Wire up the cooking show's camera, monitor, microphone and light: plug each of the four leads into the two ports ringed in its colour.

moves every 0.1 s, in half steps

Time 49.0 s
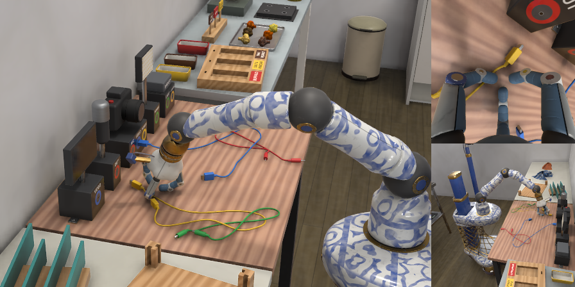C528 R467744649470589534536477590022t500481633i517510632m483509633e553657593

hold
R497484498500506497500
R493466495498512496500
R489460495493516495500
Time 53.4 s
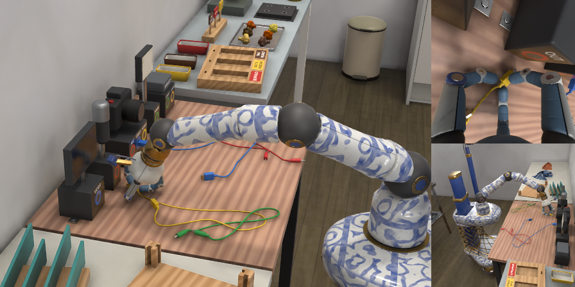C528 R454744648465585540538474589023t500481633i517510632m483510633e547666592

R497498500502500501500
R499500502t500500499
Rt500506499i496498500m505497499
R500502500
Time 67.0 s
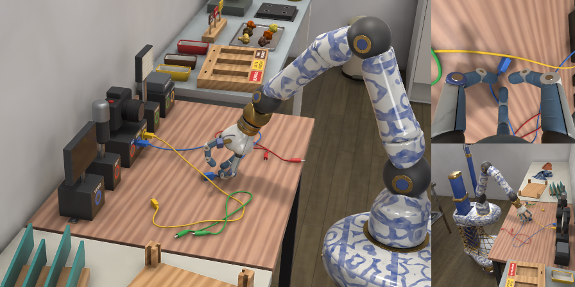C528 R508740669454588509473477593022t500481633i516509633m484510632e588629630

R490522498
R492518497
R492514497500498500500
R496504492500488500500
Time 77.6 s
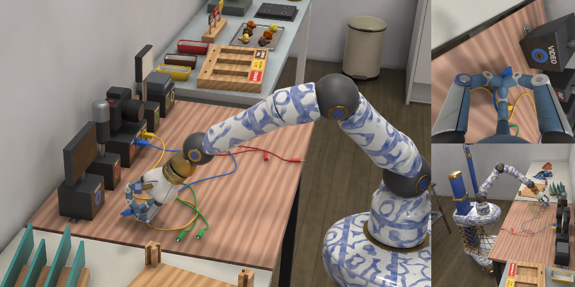C528 R459738612441579516482468593000t500491633i505503631m492504632e564647588

R509528491
R504524498498500499500m516491487
Rt500507494i493496493m511494491
Rt500497498i503502499m500501497
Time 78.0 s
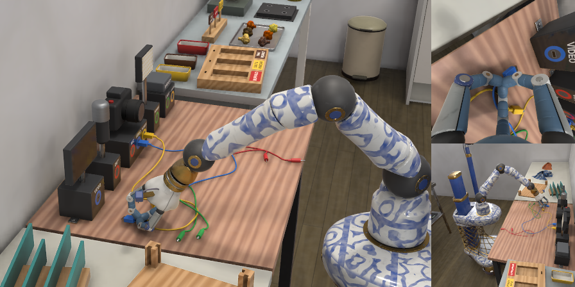C528 R460743611443581514482470594000t500492632i505503631m494503631e563648588

Rt500489501i510506502m491506501
Ri510506503m490507502
hold
R500500500m494503502
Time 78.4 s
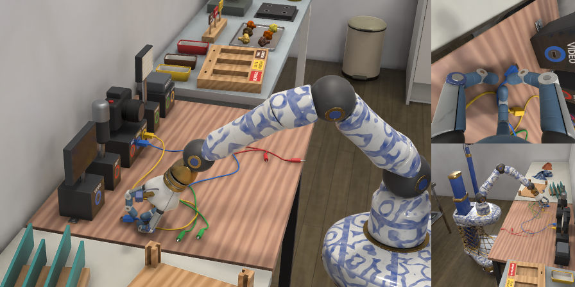C528 R460743611443581514482470594018t500482632i515508632m486509632e563648588

Rt500499500i502501500m495502501
hold
hold
Rm497501501
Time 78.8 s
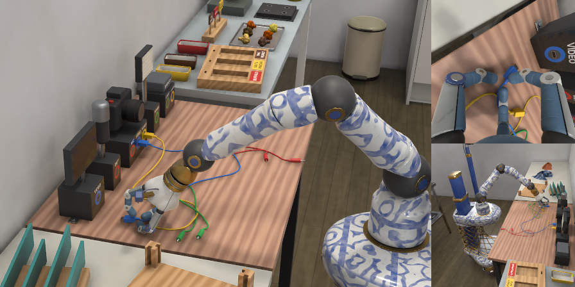C528 R460743611443581514482470594022t500481632i516509633m484510632e563648588

hold
R500498500m497501502
R500486500
R503472500m497500502
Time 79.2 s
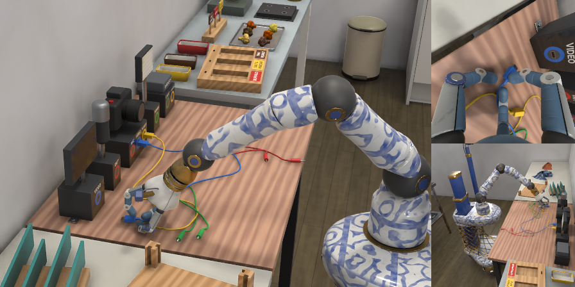C528 R460742611443581514482470594023t500481632i517509633m482511633e564648588

R514464498m500499500
R525462496m502499499
R535464493
R536470491
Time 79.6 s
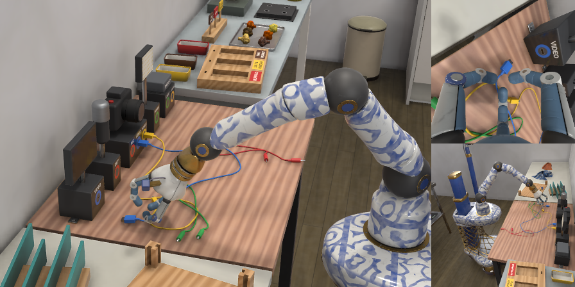C528 R464734610443581514482470594023t500481632i517509633m482510633e570643588

R523482495
R508494499
hold
hold
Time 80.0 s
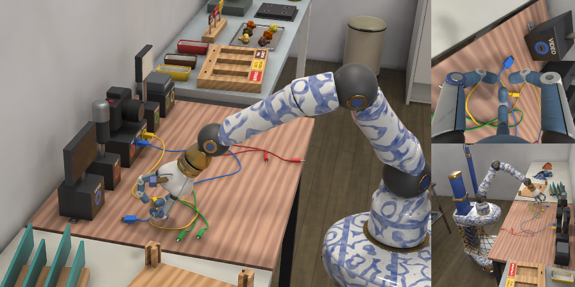C528 R468732609443581514482470594023t500481632i517509633m483510633e573641587

hold
R481514509499492494500
R464530516499484492500
R460536518497482490500
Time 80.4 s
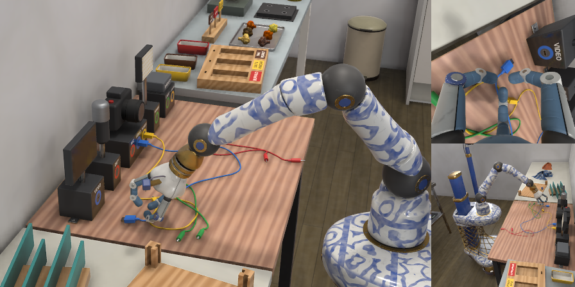C528 R463736611445583510474472592023t500481632i517509633m483510633e568643591

R468534514497484493500
R477530508498490496500
R485528504
R490524500500498500500
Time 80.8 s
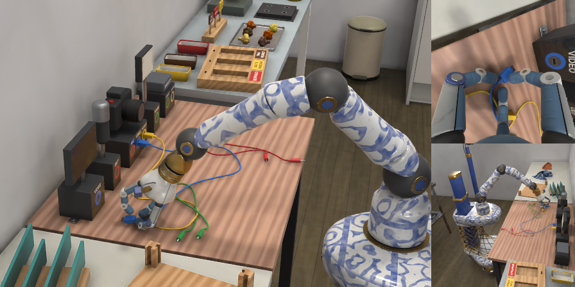C528 R458743613448585506467474591023t500481632i517509633m483510633e561647597

R492518501
R494510501
hold
hold
R498504499t500504500i496498500m504497500
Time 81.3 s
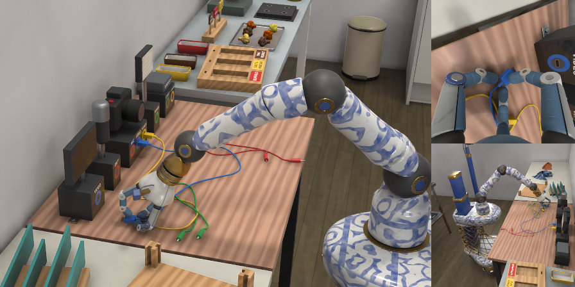C528 R457744613448585505467474591022t500481632i517509633m484510632e559648597

R498500499
R498500499t500504500i496498500m504497500
R498502499t500501501m502499500
Rt500502498i496498497m504497497
